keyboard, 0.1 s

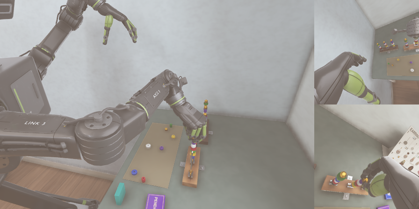R 115 405 509, 0 100 -1, 84 0 -55, 2, tips 12 38 123, 25 56 125, 4 54 124, -10 43 56, -22 41 51. L -153 106 759, 0 100 0, -97 0 -24, 96, tips 15 12 123, 21 -106 124, 4 -106 125, -13 -107 122, -28 -104 102. Base. Camera 544, -2 47 88, 100 4 0

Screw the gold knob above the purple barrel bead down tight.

R> d1 e4 x2
